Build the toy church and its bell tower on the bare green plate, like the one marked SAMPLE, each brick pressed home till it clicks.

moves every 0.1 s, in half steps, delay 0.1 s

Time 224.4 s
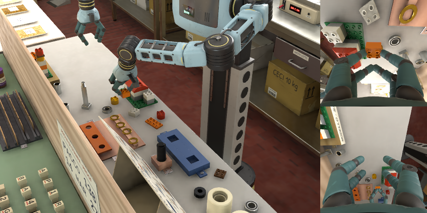C534 R428674627500600500588500548040t519472631i519528631m481527631r481473631e440623703 L463696579479591535414500449024t519520630i519479631m481495625r481505625e548640532

L592478548
L587512548503504500500
L572532538
L546542526
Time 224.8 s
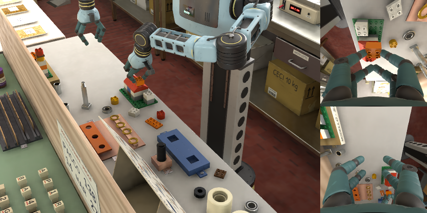C534 R428674627500600500588500548040t519472631i519528631m481527631r481473631e440623703 L477693586479591535414499450024t519520630i519479631m481495625r481505625e555639528

L523538513
L509526505
hold
hold
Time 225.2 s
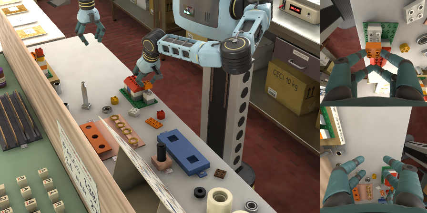C534 R428674627500600500588500548040t519472631i519528631m481527631r481473631e440623703 L482699589480591536413500451024t519520630i519479631m481495625r481505625e557642528

R504498501
hold
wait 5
L507506491500500497500
L510512480501500496500
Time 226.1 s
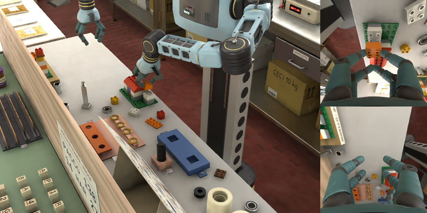C534 R428674627500600500588500548040t519472631i519528631m481527631r481473631e440623703 L482700589480591536413500451024t519520630i519479631m481495625r481505625e557642528

L512514479
L509512485
L506510492
hold
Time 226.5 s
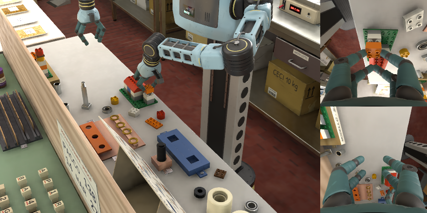C534 R428674627500600500588500548040t519472631i519528631m481527631r481473631e440623703 L484702586482591536413502451024t519520630i519479631m481495625r481505625e559643527

L503506500
L503506500
L503508500
L503512500
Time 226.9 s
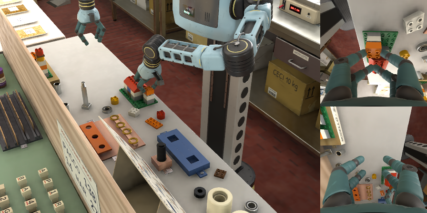C534 R428674628500600500588500548040t519472631i519528631m481527631r481473631e440623703 L484703586482591536413502451024t519520630i519479631m481495625r481505625e559644527

L503518500
L504522498
L504518498
L504518498
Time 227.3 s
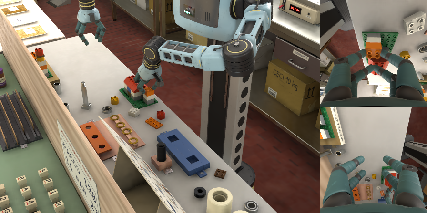C534 R428674628500600500588500548040t519472631i519528631m481527631r481473631e440623703 L484704586481591536413502451024t518520630i519479631m481495625r481505625e559644527

hold
hold
L503510500t500485495i500524490m500513493r500487493
L503504500t501500500i500501500m500501500r500501500
L503502500t500502500i500498500m500498500r500502500
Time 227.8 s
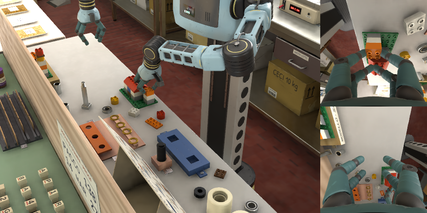C534 R428674628500600500588500548040t519472631i519528631m481527631r481473631e440623703 L484705586482592536413502451025t518520630i519479631m481495625r481505625e559644527

L503498500t500504500i500496500m500496500r500504500
L503494500t500507500i500494499m500488502r500512502
L504488501t500503501i500499500m500490503r500510503
L503476500500502500500t500506501i500495500m500484504r500516504
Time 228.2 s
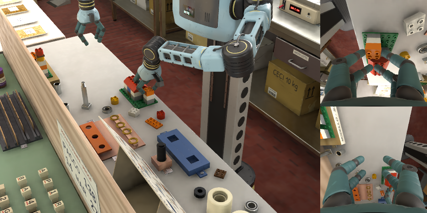C534 R428674627500600500588500548040t519472631i519528631m481527631r481473631e440623703 L484705585482591536413502451034t518525630i519474631m481490626r481510626e559644527

L501464498500506500500t500503501m500486503r500513503
L496460495496516499500t500503500m500489502r500511502
L493466487490528497500t500501500m500493501r500507501
L486474476484542495500
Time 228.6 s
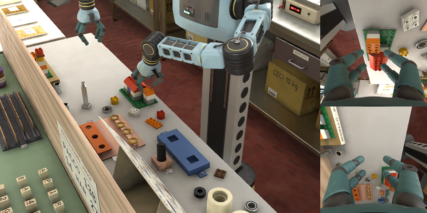C534 R428674627500600500588500548040t519472631i519528631m481527631r481473631e440623703 L483698585484592536410502456043t518530631i519470631m481473630r481527630e557641527

L477482467479552494500
L475490460475558496500
L475498458476560499500
L476506456474560500500
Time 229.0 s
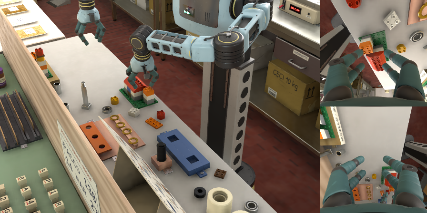C534 R428674627500600500588500548040t519472631i519528631m481527631r481473631e440623703 L480696579496596528401501483044t518530631i519470631m481470631r481529631e550638530

L479516456475560503500
L482528461475558506500
L487540467477556507500
L496544479480550510500
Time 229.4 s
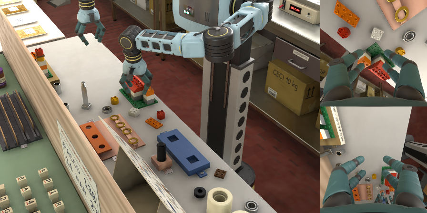C534 R428674627500600500588500548040t519472631i519528631m481527631r481473631e440623703 L475698571503599513402501521044t518530631i519470631m481470631r481530631e544635534

L503542487483542509500
L505534494489530507500
L506524499494518505500
L504514501498510503500
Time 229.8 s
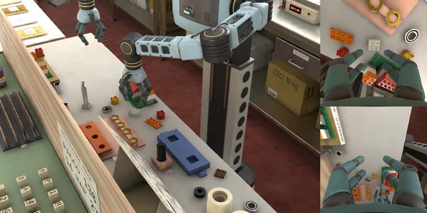C534 R428674627500600500588500548040t519472631i519528631m481527631r481473631e440623703 L475707568501600501412500548044t518530631i519470631m481470631r481530631e543637535

hold
hold
hold
L501512498
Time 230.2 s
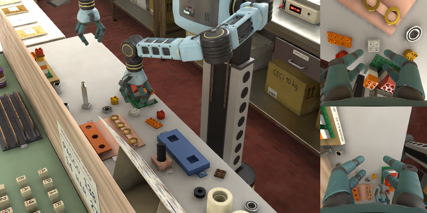C534 R428674627500600500588500548040t519472631i519528631m481527631r481473631e440623703 L475708568500600500414500551044t518530631i519470631m481470631r481530631e543638535

L500524497500502500500
L501534498
L503536500
L503530500
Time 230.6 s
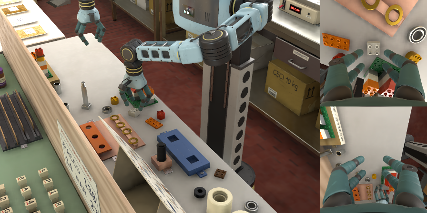C534 R428674627500600500588500548040t519472631i519528631m481527631r481473631e440623703 L474714567500600500414500552044t518530631i519470631m481470631r481530631e542640536

L503522500t500494500i500506500m500505500r500495500
L503512500t500488500i500512500m500511500r500489500
L503506500t500488500i500512500m500511500r500489500
Lt500489500i500512500m500511500r500489500
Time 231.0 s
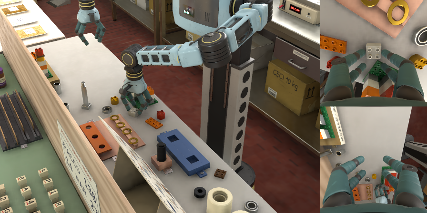C534 R428674627500600500588500548040t519472631i519528631m481527631r481473631e440623703 L474717567500600500414500552029t518522631i519477631m481477631r481523631e542642537

Lt500496498i500509497m500506498r500494498
Lt500485493i500525489m500520491r500480491
Lt500475487i500539477m500531481r500469481
L503496500t500472486i500541475m500529481r500470481
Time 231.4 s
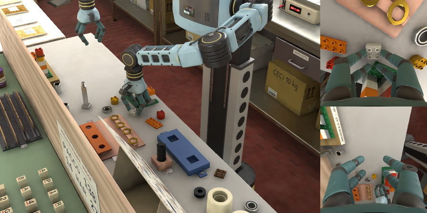C534 R428674627500600500588500548040t519472631i519528631m481527631r481473631e440623703 L474717567500600500414500552025t518520630i519479631m481495625r481506625e542642537

L503490500t500470485i500543473m500523484r500476484
L503474500t500471486m500523485e497480498
L504458501500502500500e499472494
L507440501500512500500
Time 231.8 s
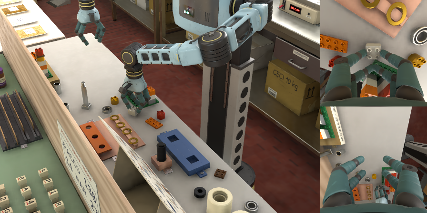C534 R428674627500600500588500548040t519472631i519528631m481527631r481473631e440623703 L474714567500600500414500552024t518520630i519479631m481495625r481505625e542640537

L512430504500524500500
L525422520500534500500
L542424538500540500500
L557444557500542500500
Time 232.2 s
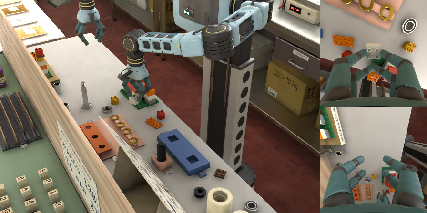C534 R428674627500600500588500548040t519472631i519528631m481527631r481473631e440623703 L477701569500600500423500564024t518520630i519479631m481495625r481505625e544634534

L567468567500544500500
L567488567501540498500
L557498560501534498500
L544504544501524498500
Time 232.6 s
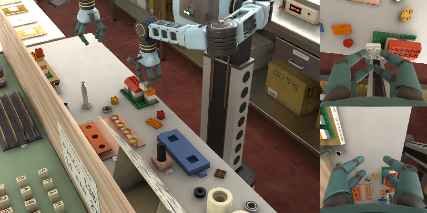C534 R428674628500600500588500548040t519472631i519528631m481527631r481473631e440623703 L488696581499600500443500582024t518520630i519479631m481495625r481505625e546630532

L531506532501514498500
L519506518
hold
L503500502500502500500
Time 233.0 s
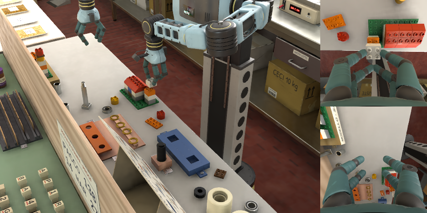C534 R428674627500600500588500548040t519472631i519528631m481527631r481473631e440623703 L493697586500600500450500587024t518520630i519479631m481495625r481505625e546630532

hold
hold
L503500500
hold
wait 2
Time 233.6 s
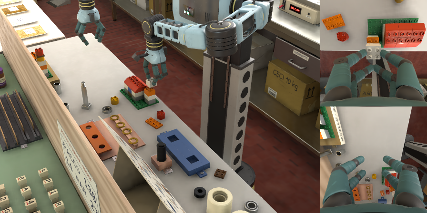C534 R428674627500600500588500548040t519472631i519528631m481527631r481473631e440623703 L493697586500600500451500587024t518520630i519479631m481495625r481505625e546630532

hold
L498504496498496499500
L492510494498494499500
L492514494
L495512494498498499500
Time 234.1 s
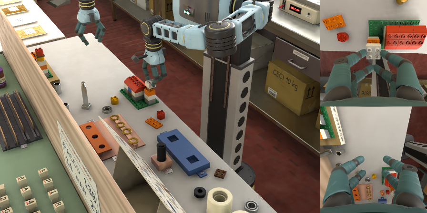C534 R428674627500600500588500548040t519472631i519528631m481527631r481473631e440623703 L492698586501600499449501586024t518520630i519479631m481495625r481505625e545631533

L498508496
L501506498
L503504500
L503506500
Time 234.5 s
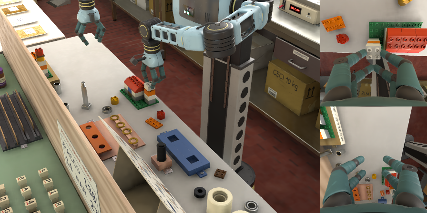C534 R428674627500600500588500548040t519472631i519528631m481527631r481473631e440623703 L491700585501600499448502586024t518520630i519479631m481495625r481505625e545632533

L503508500
L503512500
L503516500
L503520500
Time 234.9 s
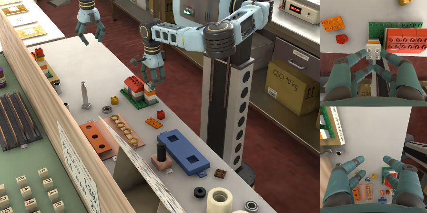C534 R428674628500600500588500548040t519472631i519528631m481527631r481473631e440623703 L491701585501600498448502585024t518519630i519479631m481495625r481505625e545632534

L503518500
L503518500
hold
hold
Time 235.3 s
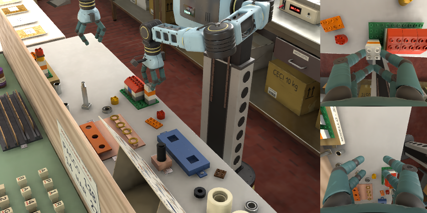C534 R428674628500600500588500548040t519472631i519528631m481527631r481473631e440623703 L491702585500600498448502585024t518519630i519478631m481495625r481505625e544632534

L503510500502500497500t500478491i500535483m500518489r500482489
L503504500t500492498i500513496m500506497r500493497
L503500500t500501500i500499500m500499500r500501500
L504498498t500503500i500497500m500497500r500503500
L504496498t500505500i500496500m500496500r500505500
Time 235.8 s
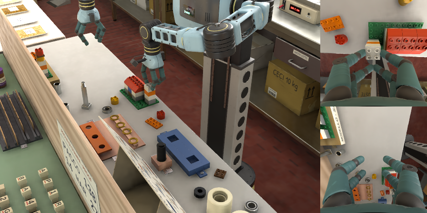C534 R428674627500600500588500548040t519472631i519528631m481527631r481473631e440623703 L491701585501600498448502585028t518521630i519476631m481493626r481507626e544632534

L503492500t500502500i500499500m500493502r500507502
L500474500t500508500i500493500m500485503r500515503
L492458501500504500500t500506501i500496500m500483504r500516504
L459452501502512501500m500486503r500514503
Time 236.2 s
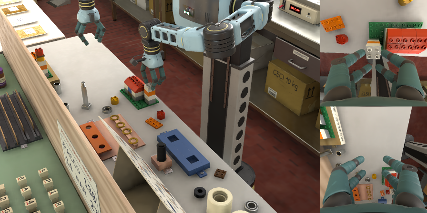C534 R428674627500600500588500548040t519472631i519528631m481527631r481473631e440623703 L491700585501600499448502585035t518525630i519473631m481486627r481514628e545632533

L423458501502520501500i500499500m500490502r500510502
L398474501502524501500t500501500
L388492501502526501500
L389516502500526503500
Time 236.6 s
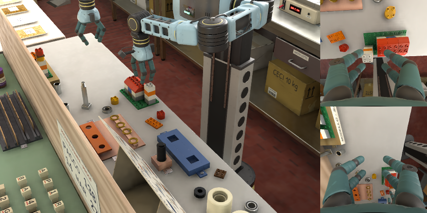C534 R428674627500600500588500548040t519472631i519528631m481527631r481473631e440623703 L476692585501600500459501591043t518530631i519470631m481471631r481529631e535629542

L398536501500526503500r500501500
L424558499499526504500m500499500
L453570499499522504500
L478566498499516504500
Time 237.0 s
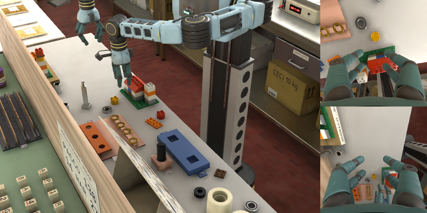C534 R428674628500600500588500548040t519472631i519528631m481527631r481473631e440623703 L459699585502600500474500597044t518530631i519470631m481471631r481530631e526635553

L494552498500510503500
L501530498500506503500
hold
hold
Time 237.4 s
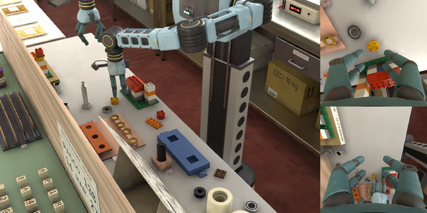C534 R428674627500600500588500548040t519472631i519528631m481527631r481473631e440623703 L456708585501600500480500598044t518530631i519470631m481470631r481530631e526638555

L503500500
hold
L503502500
L503512500
L501526498
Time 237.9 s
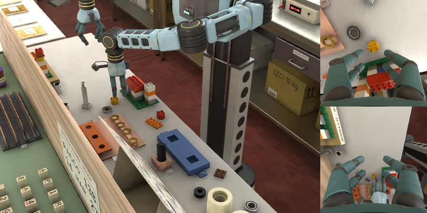C534 R428674627500600500588500548040t519472631i519528631m481527631r481473631e440623703 L456708585500600500481500598044t518530631i519470631m481470631r481530631e526639555

L501534498
L503534500
L504530498
L504522498t500494500i500506500m500505500r500494500
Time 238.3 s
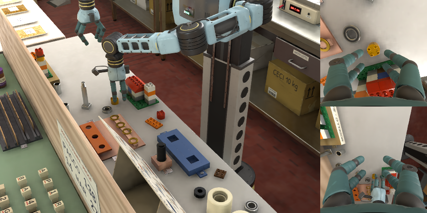C534 R428674627500600500588500548040t519472631i519528631m481527631r481473631e440623703 L456715585500600500481500598044t518530631i519470631m481470631r481530631e526642557

L503512500t500488500i500512500m500511500r500488500
L504506501t500488500i500512500m500511500r500488500
Lt500489500i500511500m500511500r500489500
Lt500496498i500509497m500506498r500494498
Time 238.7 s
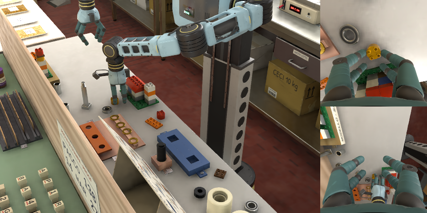C534 R428674627500600500588500548040t519472631i519528631m481527631r481473631e440623703 L456717584500600500481500598028t518522631i519477632m481478631r481521631e526643557

L503500500t500486493i500526488m500519491r500480490
Lt500476487i500540476m500531481r500469480
L503496500t500473486i500541474m500530481r500470480
L503490500t500471486i500542474r500477485
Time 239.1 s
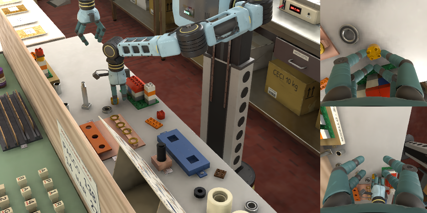C534 R428674627500600500588500548040t519472631i519528631m481527631r481473631e440623703 L456717584500600500481500598025t518521630i519479631m481494625r481505625e526643557

L503474500m500523485
L504454501
L507428501499502502500
L516408499
